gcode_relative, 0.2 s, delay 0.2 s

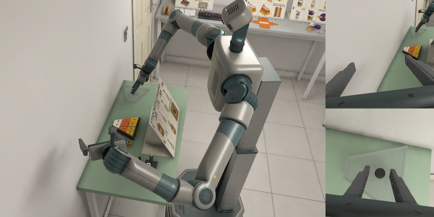R 524 -500 49, 44 -9 -89, -20 -98 0, 52. L 669 322 459, 34 -81 -48, -94 -32 -12, 128. Base. Camera 522 1122 1350, -10 -73 -67, -99 9 5

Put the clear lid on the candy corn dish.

T1 G91 G1 X0.1 Y0.3 Z1.4 A0.0 B0.0 C0.0 S16.9
